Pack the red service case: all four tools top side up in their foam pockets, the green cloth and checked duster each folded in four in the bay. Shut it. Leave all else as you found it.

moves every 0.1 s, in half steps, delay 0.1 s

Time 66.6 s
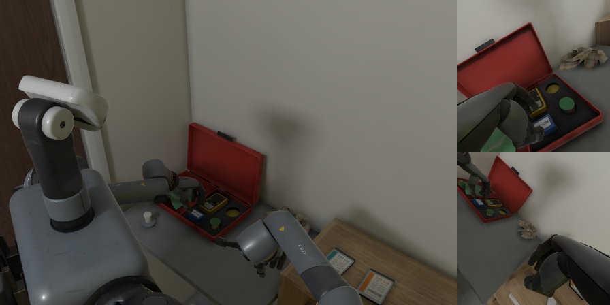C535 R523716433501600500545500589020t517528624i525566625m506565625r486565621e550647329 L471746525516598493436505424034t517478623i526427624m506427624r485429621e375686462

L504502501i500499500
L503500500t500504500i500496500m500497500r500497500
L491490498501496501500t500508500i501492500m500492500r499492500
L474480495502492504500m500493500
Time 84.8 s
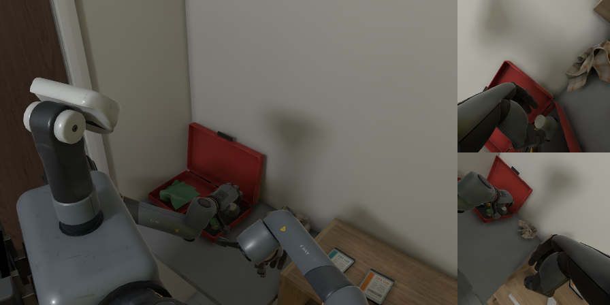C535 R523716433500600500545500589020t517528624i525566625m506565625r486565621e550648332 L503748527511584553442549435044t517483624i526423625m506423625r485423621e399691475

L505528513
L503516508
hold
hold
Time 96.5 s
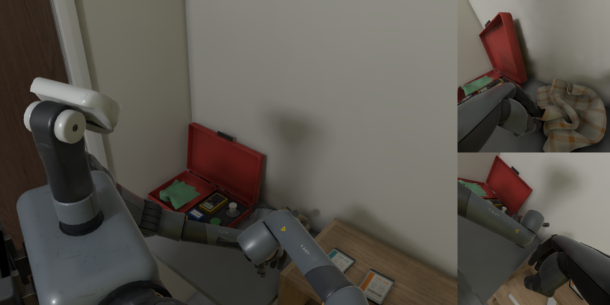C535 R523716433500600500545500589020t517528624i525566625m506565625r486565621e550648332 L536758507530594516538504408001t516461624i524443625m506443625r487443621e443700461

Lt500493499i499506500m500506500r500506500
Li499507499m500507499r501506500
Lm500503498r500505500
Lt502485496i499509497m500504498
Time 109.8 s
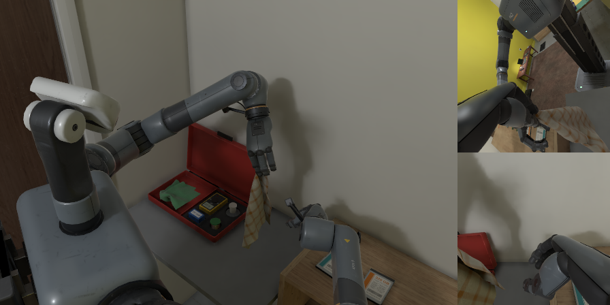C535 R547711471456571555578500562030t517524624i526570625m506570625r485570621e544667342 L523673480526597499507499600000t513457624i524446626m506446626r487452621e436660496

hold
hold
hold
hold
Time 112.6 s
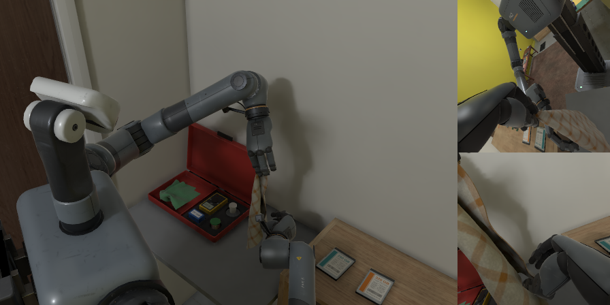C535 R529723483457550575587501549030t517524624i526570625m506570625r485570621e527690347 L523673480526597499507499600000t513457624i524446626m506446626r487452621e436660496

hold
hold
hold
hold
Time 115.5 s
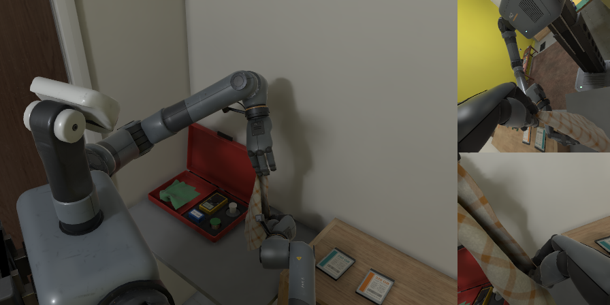C535 R529723483457550575587501549000t516538625i524552625m506551626r487548621e527690347 L523673480526597499507499600000t513457624i524446626m506446626r487452621e436660496

Rt503523491i499487495m500492496
Rt503524491i499486495m500492496
hold
hold
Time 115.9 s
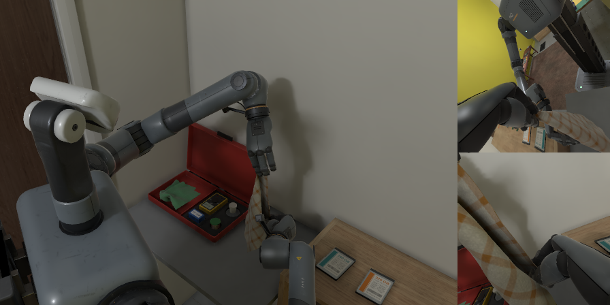C535 R529723483457550575587501549000t516540624i524551625m506551626r487548621e527690347 L523673480526597499507499600000t513457624i524446626m506446626r487452621e436660496

Rt503524491m500491496
hold
Ri499487495
hold
R503500500497498497500 L500504503
R508492500490494490500 L496514513
R517484499481490482500 L493526526500498500500
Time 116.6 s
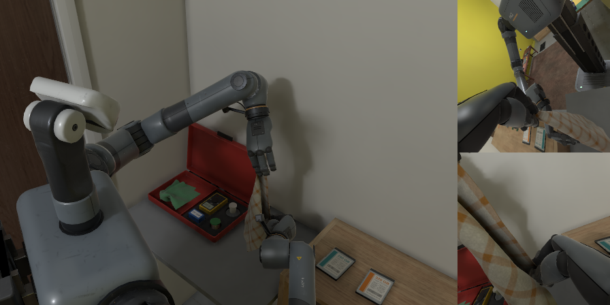C535 R529723483457551575587500550000t516540625i524550625m506551626r487548621e527689347 L523674480526597499507499600000t513457624i524446626m506446626r487452621e436660496

R521476501475486477500e540448518 L489536536500496500500
R521472501471484473500e539440523 L487540540500496500500e475502504
R521472501469484471500e538434527 L488540543500494500500
R524472500471484470500 L488540543
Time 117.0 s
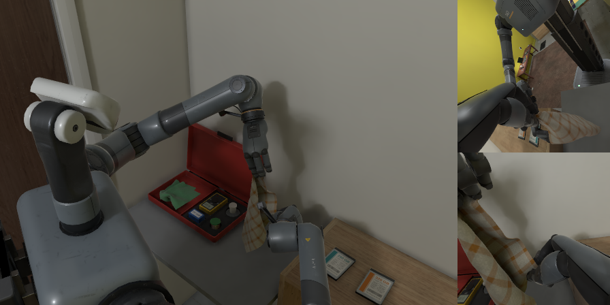C535 R533719483461569560581496558000t516540624i524550625m506551626r487548621e535679351 L521680487526597499505500600000t513457624i524446626m506446626r487452621e432662496

R524474500469484471500 L486542542500496500500
R524474500469482471500 L487542540500496500500
R521474501469482471500 L489542541503494500500
R521474501469484471500 L488540543
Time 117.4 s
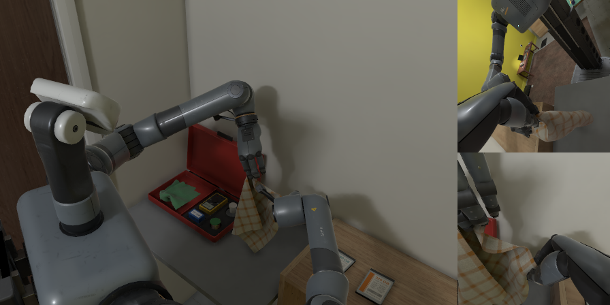C535 R539714482472588538572493569000t516540624i524550625m506551626r487548621e540665358 L518689496526597499502500600000t513457624i524446626m506446626r487452621e428663496

R521474501469484471500 L486540542500496500500
R521476501469484471500 L486540542500496500500
R521478501469484471500 L489542541500496500500
R521480501472484474500 L489538539500496500500
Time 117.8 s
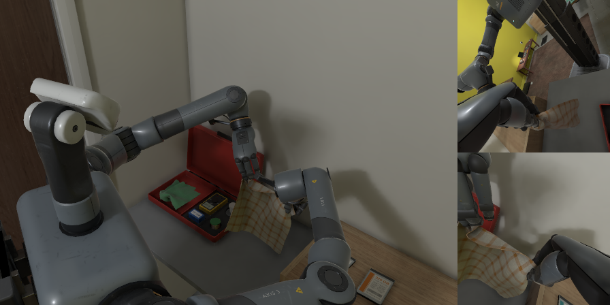C535 R544708482490599514561495579000t516540624i524550625m506551626r487548621e540653366 L514697506526597501498500600000t513457624i524446626m506446626r487452621e426665496

R516482501477486478500 L491532533500496500500
R513488498484492482500 L494522521501496501500
R508496497493496490500 L498512509
hold
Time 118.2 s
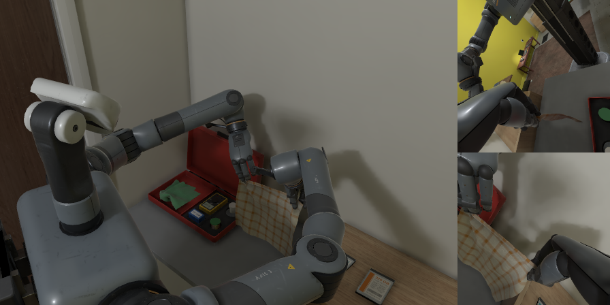C535 R548704481506600496553500585000t516540624i524550625m506551626r487548621e538646373 L512704513526597501495500600000t513457624i524446626m506446626r487452621e426666495

hold
hold
hold
hold
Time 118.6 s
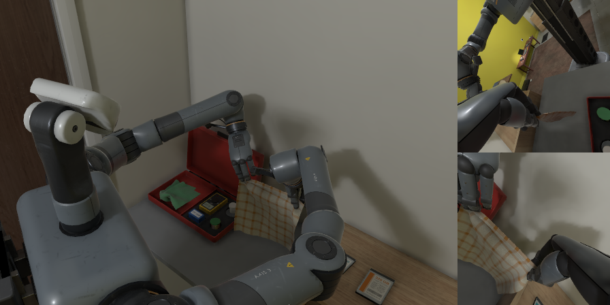C535 R548704481508600495552500586000t516540624i524550625m506551626r487548621e538646374 L512705513526597502495500600000t513457624i524445626m506446626r487452621e426666495

hold
L500500500
hold
hold
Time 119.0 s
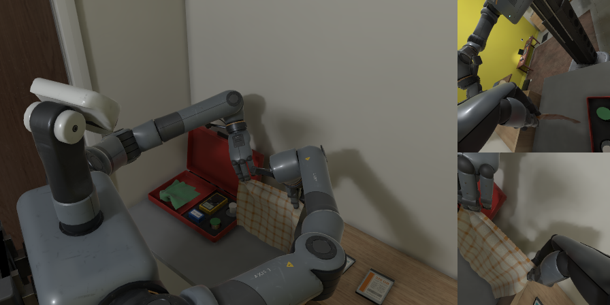C535 R548704481508600495552500586000t516540624i524550625m506551626r487548621e538646374 L512705513526597502495500600000t513457624i524445626m506446626r487452621e427666495

hold
hold
hold
hold
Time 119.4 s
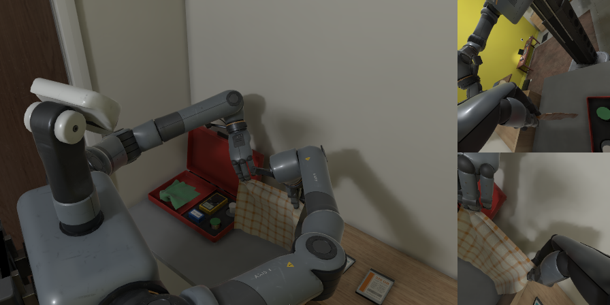C535 R548704481508600495552500586000t516540624i524550625m506551626r487548621e538646374 L512705514526597502495500600000t513457624i524445626m506446626r487452621e427666495

hold
hold
hold
hold
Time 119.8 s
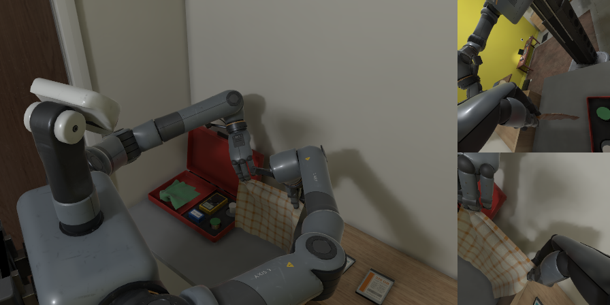C535 R548704481508600495552500586000t516540624i524550625m506551626r487548621e538646374 L512704514526597502495500600000t513457624i524445626m506446626r487452621e427666495

hold
hold
hold
hold
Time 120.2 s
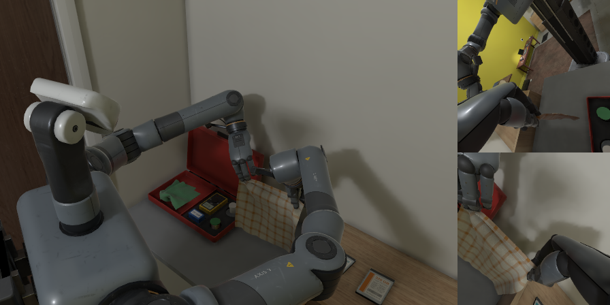C535 R548704481508600495552500586000t516540624i524550625m506551626r487548621e538646374 L512704514526597502495500600000t513457624i524445626m506446626r487452621e427666495

hold
hold
hold
hold
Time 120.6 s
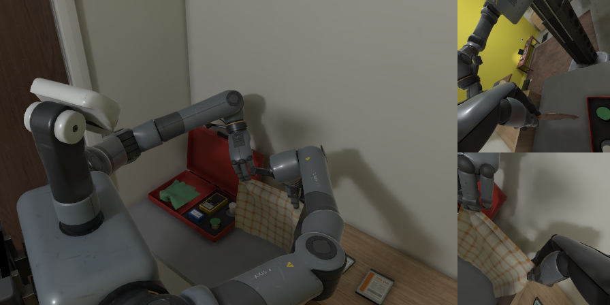C535 R548704481508600495552500586000t516540624i524550625m506551626r487548621e538646374 L512705514526597502495500600000t513457624i524445626m506446626r487452621e427666495

hold
hold
hold
R488514483 L487514485500498500500
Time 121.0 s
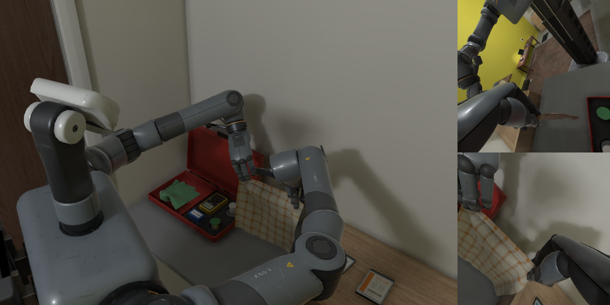C535 R548704481508600495552500586000t516540624i524550625m506551626r487548621e538646374 L512705514526597502495500600000t513457624i524445626m506446626r487452621e427666495

R475528468 L472528469501496501500
R466540455 L462538456500496503500
R460546449e517522461 L457542452500496503500
R458552448 L457550449500494503500
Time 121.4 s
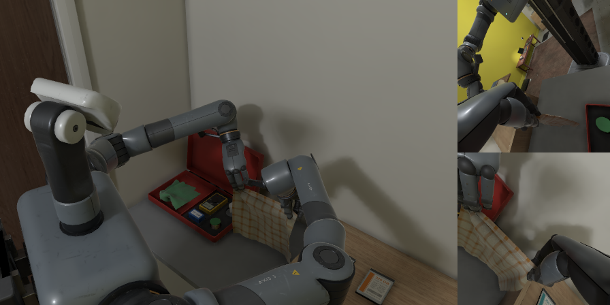C535 R542710474508600495552500586000t516540624i524550625m506551626r487548621e540647369 L506711507525597502493499600000t513457624i524445626m506446626r487452621e419669494

R460556449 L457556449500492503500
R461560451 L457560452499492504500e440508485
R460562452 L457560452499492504500
R460560452 L457558452499492504500
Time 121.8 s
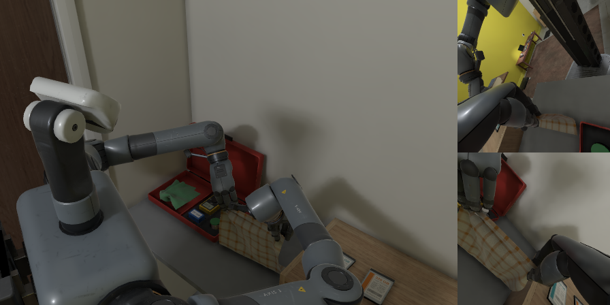C535 R533722464508600496552500586000t516540624i524550625m506551626r487548621e543652362 L497722496523597504487499599000t513456624i524445626m506446626r487452621e405671491

R460558452 L459556453499492504500
R464554453 L462552456500492506500
R464550456 L463548458500492506500
R470542462 L467542462499494504500
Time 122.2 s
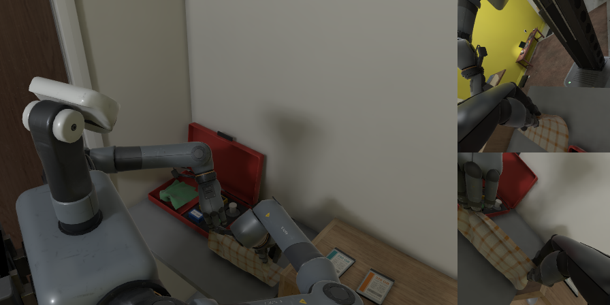C535 R524733454508600495552500586000t516540624i524550625m506551626r487548621e543657357 L488733487520598504481499598000t513456624i524445626m506446626r487452621e395673487

R479534467 L475534468499494504500
R492522479 L491520481
R502512491 L502508491
R510506495
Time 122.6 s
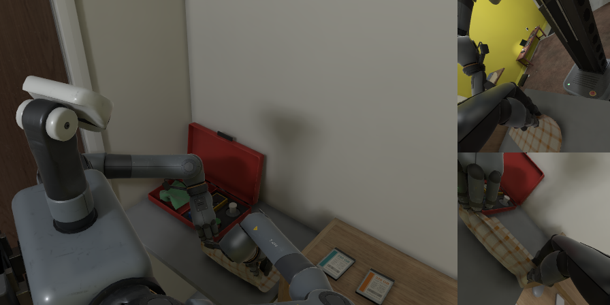C535 R519738449508600495552500586000t516540624i524550625m506551626r487548621e543660354 L483739482518598504478500597000t513456624i524445626m506446626r487452621e390674484

hold
hold
hold
hold
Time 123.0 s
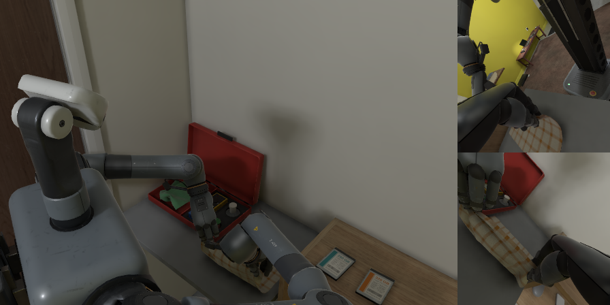C535 R520738449508600495552500586000t516540624i524550625m506551626r487548621e544660352 L483739481518598504478500597000t513456624i524445626m506446626r487452621e392675484

hold
hold
hold
R513514512 L510514510500498503500
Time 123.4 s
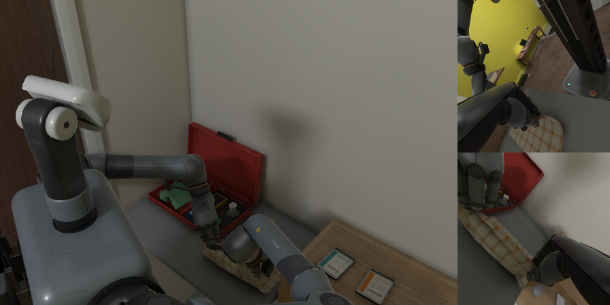C535 R520738449507600495552500585000t516540624i524550625m506551626r487548621e544660353 L484739481518598504478500597000t513456624i524445626m506446626r487452621e391675484

R529528524 L525526520500496503500
R539538531e483520530 L535538527499494504500
R547546532e479524535 L539546528499494504500
R545552531e476524538 L538550527500492506500
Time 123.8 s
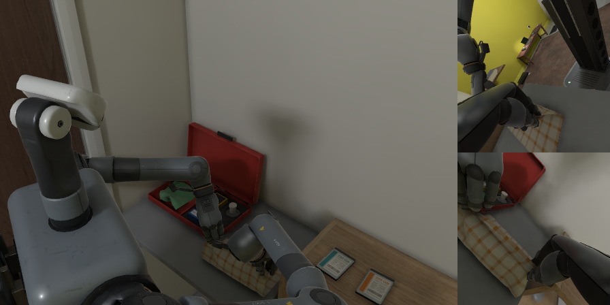C535 R524743454508600495552500586000t516540624i524550625m506551626r487548621e542663355 L487743485516599504475500597000t513456624i524445626m506446626r487452621e397678485

R539554531 L534550526500492506500
R534550531 L528548526499492507500
R531542531 L524542527497492506500
R527534530 L521534525499492504500
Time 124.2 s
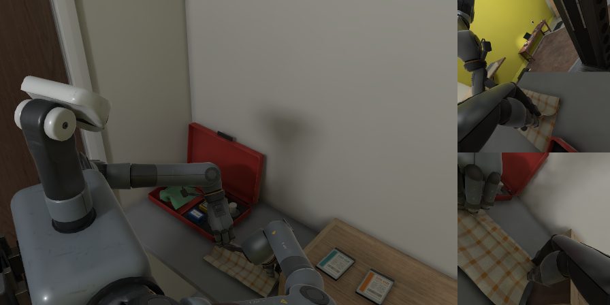C535 R533754461507600495552500586000t516540624i524550625m506551626r487548621e537668362 L495754491511599504470500595000t513456624i524445626m506446626r487452621e407683484

R522526526 L516526521500494506500
R515516514 L509516514
R507506504
L500502500
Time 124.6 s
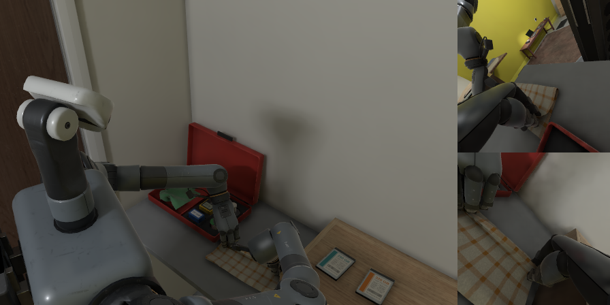C535 R536758466507600495552500586000t516540624i524550625m506551626r487548621e533670367 L498759495509600503467500594000t513456624i524445626m506446626r487452621e413685484

hold
hold
Lt506477491
R506502500t503515494i499494497m500497497r500504501 L503502500t505486495i499510496m500504497r500496500
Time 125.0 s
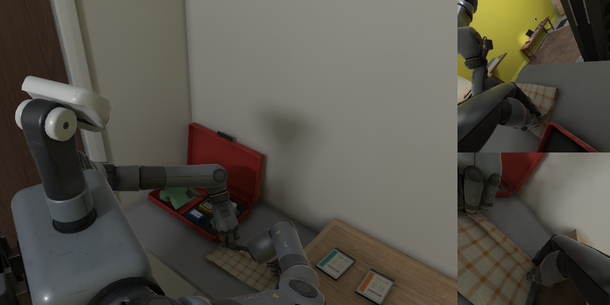C535 R536758466508600495552500586000t516540624i524550625m506551626r487548621e533670367 L497758495509600504467499594000t513456624i524445626m506446626r487452621e413685484

R507502498t502500498i501507501m500507499r499508500 L504500498t504502499i500498499m500496499r499486501
R508498497t501489499i501512500m500511498r499512500 L504496498t504514500i501488500m500490499r499484500
R508482497t501487500i501516500m500513499 L506480497t503516499i501486500m500490499
R503460497t500488501i501510499r499509500 L508462497499498501500t501514499i501491499m500492500r499494499
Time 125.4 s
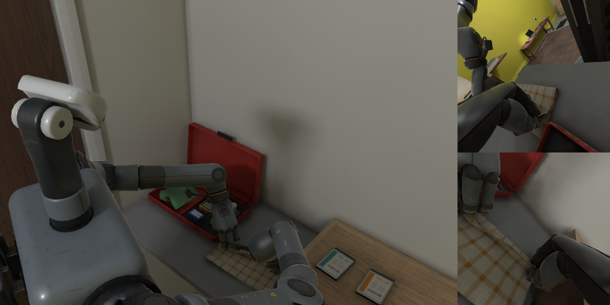C535 R536757466508600495552500585006t517536623i525559625m506559624r486557621e534670367 L497757495509600504467499594007t517463624i525439626m506439625r486439622e413685484

R494434486502498504500t500495500i500504499m500504500r499506500 L508450494499492501500t500506500i500498499m500497500
R486414471503494506500e537458463 L510448490499484501500t500501500i500502499
R478406456503492508500i500499500e540456445 L513460482497476503500r500499500
R471408440505490510500 L520474478496470504500
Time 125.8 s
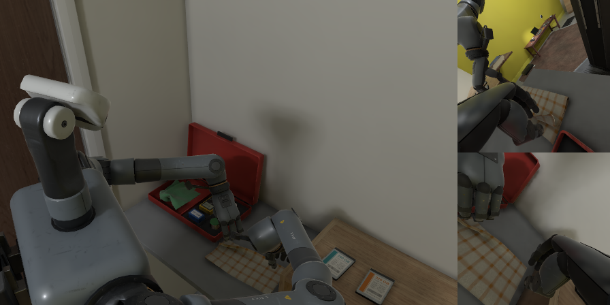C535 R534741462505600497550500587021t517528623i525566624m506565624r486565621e540663360 L498746494507600504459500591021t517472623i525434625m506434625r486435621e410682486

R470416426503492508500 L531488466496466504500
R473428418502494507500 L545498454496462504500
R477442413 L553506443496460504500
R480454416 L554510438496462504500
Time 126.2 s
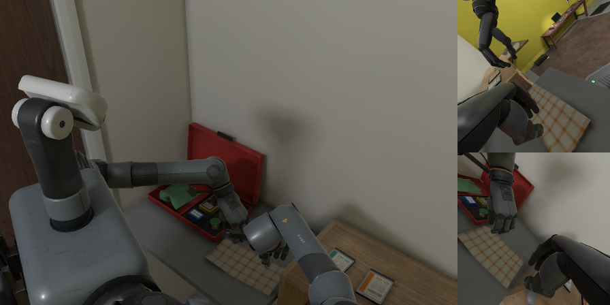C535 R527723446501600500545499589020t517528623i525565624m506565624r486565621e548653343 L505743486503600502436501577020t517472623i525435624m506434625r486435621e409683484

R485468431 L545510449497470503500
R490480452 L533508465499480501500
R493492478 L516506482499490501500
R497500497499498501500 L503506497
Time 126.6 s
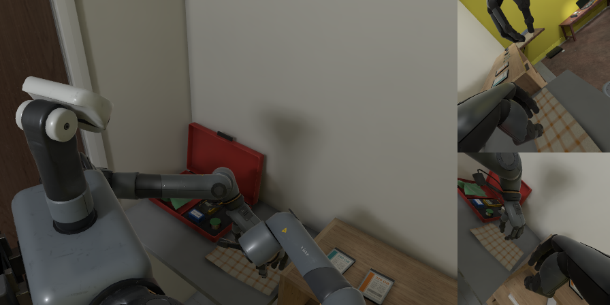C535 R524716432500600500545500589020t517528623i525565624m506565624r486565621e550647329 L514744475500600501422500563020t517472623i525435624m506434625r486435621e411688481

hold
hold
hold
R494500500
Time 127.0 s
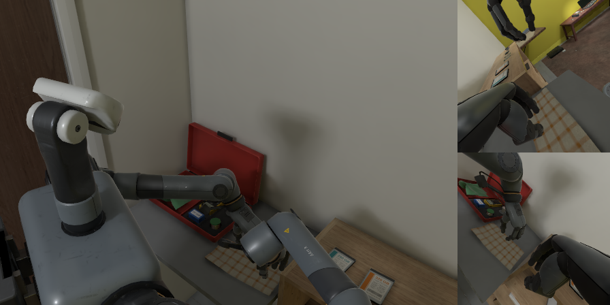C535 R524716432500600500544500590020t517528623i525565624m506565624r486565621e550647331 L514745476500600500422500562020t517472623i525435624m506434625r486435621e409688481

hold
L508502497
hold
hold
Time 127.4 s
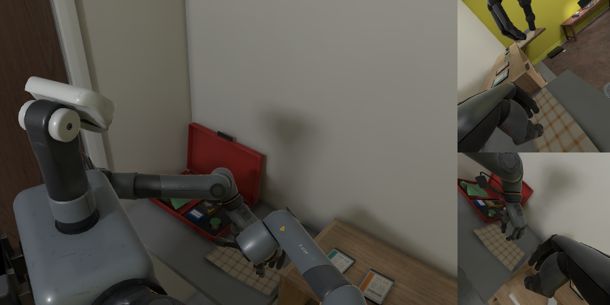C535 R523716432500600500544500590020t517528623i525565624m506565624r486565621e550647330 L513744476501600500422500562020t517472623i525435624m506434625r486435621e410688481

R508504497 L507504495
R510504498 L507506495
R508504500 L506504500
hold
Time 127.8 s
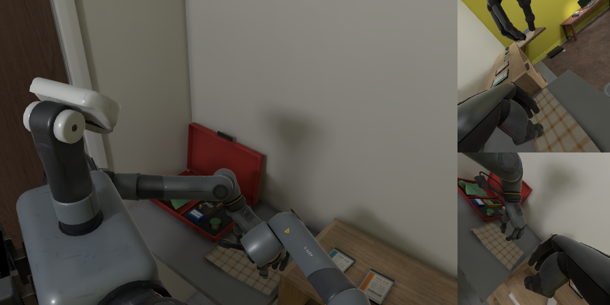C535 R525716432499600500544500590020t517528623i525565624m506565624r486565621e550647330 L515745475500600500422500562020t517472623i525435624m506434625r486435621e410688481

L497502503
hold
hold
L503522500500498500500t500505500i500495500m500495500r500495500
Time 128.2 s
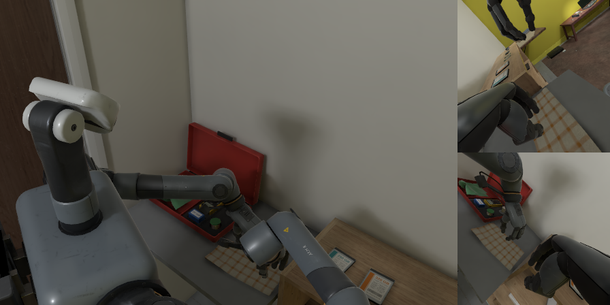C535 R524716432500600500544500590020t517528623i525565624m506565624r486565621e550647330 L514745476500600500422500562020t517472623i525435624m506434625r486435621e410688481

L504544501t500511500i501489500m500490500r499489500
L503558503499498499500t500515500i501485500m500485500r499485500
L502562504500496497500t500515500i501485500m500485500r499487500
L499552501r499490500
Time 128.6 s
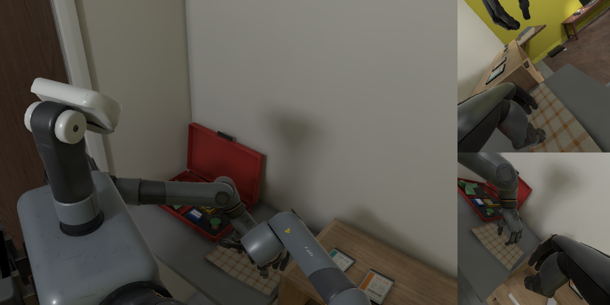C535 R525716432500600500544500590020t517528623i525565624m506565624r486565621e550647330 L515754476501600500421501561045t517484623i526422625m506422625r485422621e411690479

L499536501
L500518500r500498500
hold
hold
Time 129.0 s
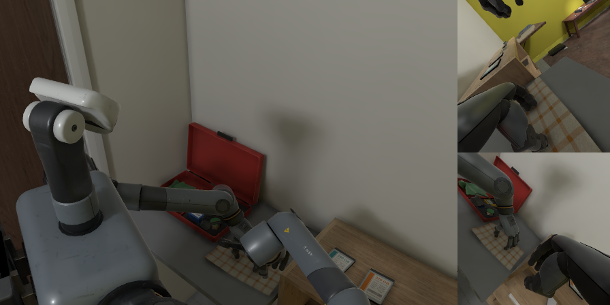C535 R525716432500600500544500590020t517528623i525565624m506565624r486565621e550647330 L515760476502600500420501560059t517491623i527415625m506415624r484415621e412692477

hold
L500508500t500496500i500503500m500503500r500503500
L500512500t500494500i499505500m500505500r500505500
Li499505500
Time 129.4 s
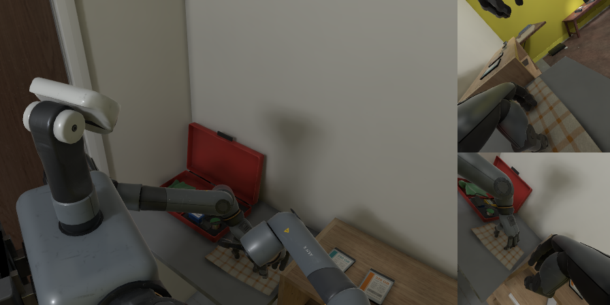C535 R525716432500600500544500590020t517528623i525565624m506565624r486565621e550647330 L515760476502600500420501560058t517491623i527417624m506416624r484417621e412692477

L500512500t500494500i500505500m500505500r500505500
Li500505500m500505500r500505500
Lt500495500i500505500m500505500r500505500
Lt500495500i500505500m500505500r500505500
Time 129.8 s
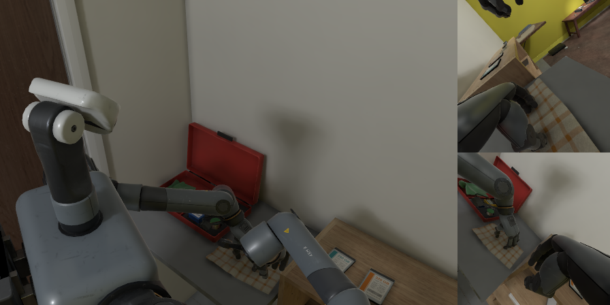C535 R525716432500600500544500590020t517528623i525565624m506565624r486565621e550647330 L515760476502600500420501560049t516488623i526421624m506422624r485423621e412692477

Li500505500m500505500r500505500
Lt501495500i500505500m500505500r500505500
Lt501495500i500504500m500505500r500505500
Lt501495500i500504500m500505500r500505500
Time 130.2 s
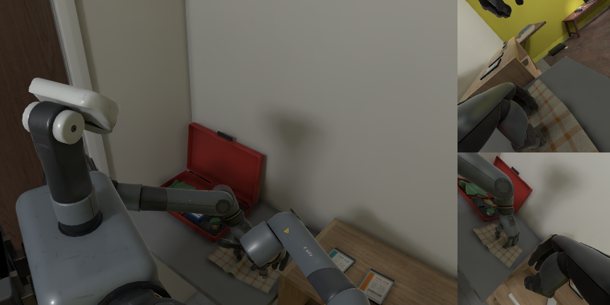C535 R525716432500600500544500590020t517528623i525565624m506565624r486565621e550647330 L515760476502600500420501560041t516485623i526426624m506428624r485429621e412692477

Lt501495500i500504500m500505500r500505500
Lt500495500i500504500m500505500r500505500
Lt500495500i500504500m500505500r500505500
Lt500494500i500504500m500505500r500505500
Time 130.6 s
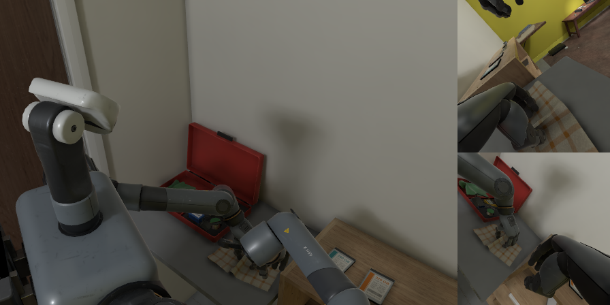C535 R525716432500600500544500590020t517528623i525565624m506565624r486565621e550647330 L515760476502600500420501560033t516482623i526430624m506434624r486435621e412692477

Li500504500m500505500r500505500
Lt501494500i500504500m500505500r500505500
Lt501494500i500504500m500505500r500505500
Lt501494500i500504500m500505500r500505500
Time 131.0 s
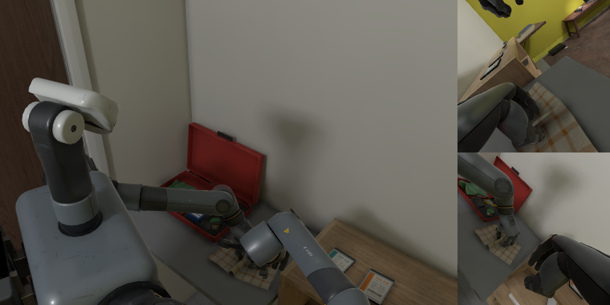C535 R525716432500600500544500590020t517528623i525565624m506565624r486565621e550647330 L515760476502600500420501560025t516479623i525435624m506439625r486441621e412692477

Lt501494500i500504500m500505500r500505500
Lt500493500i500504500m500505500r500505500
Lt500493500i500504500m500505500r500506500
Lt500493500i500504500m500505500r501506500
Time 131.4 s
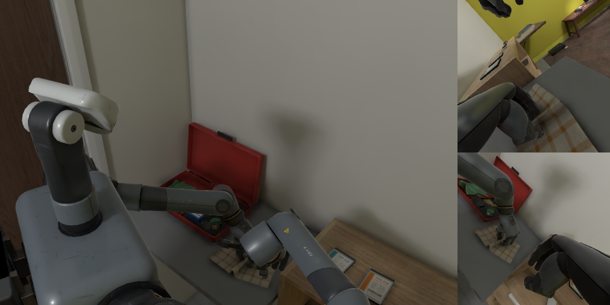C535 R525716432500600500544500590020t517528623i525565624m506565624r486565621e550647330 L515760476502600500420501560014t516473624i525440624m506446625r487447621e412692477

Lt501493500i500504500m500505500
Lt501492500i500504501m500505500
Lt501498499i500504500
Li499506500
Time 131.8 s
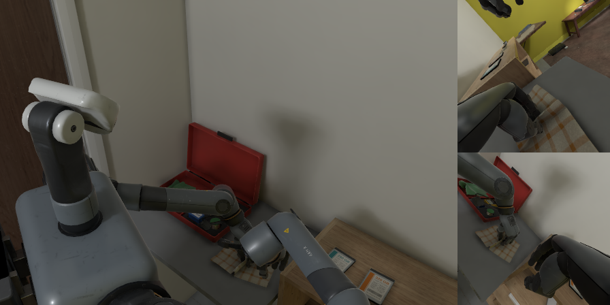C535 R524716432500600500544500590020t517528623i525565624m506565624r486565621e550647330 L515760476502600501420501560005t516469625i524444625m506450626r487453621e412692477

Li499507499m500502499
hold
R501504501 Lt501492499i500502499m500502499
Lt501487498i500503498m500503499
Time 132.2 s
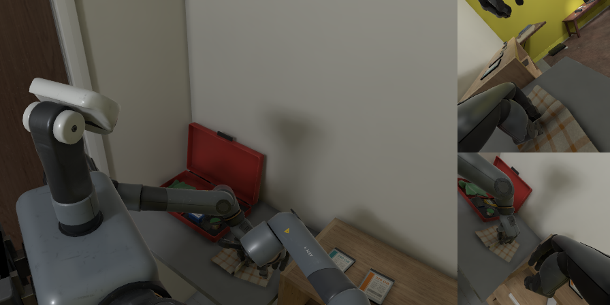C535 R525716432500600500544500590020t517528623i525565624m506565624r486565621e550647330 L515760476502600500420502560004t516471624i524450625m506452625r487453621e412692477

Li500503498
L497508500t501486497i500504498m500504498
L497486500
L499458501
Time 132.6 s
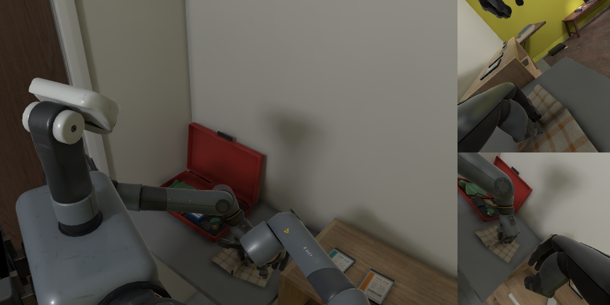C535 R525716432500600500544500590020t517528623i525565624m506565624r486565621e550647330 L515760476502600500420501560002t516470624i524451624m506451625r487453621e412692477

L501428501
L494414500
L486410503499498501500
L473414508499494501500
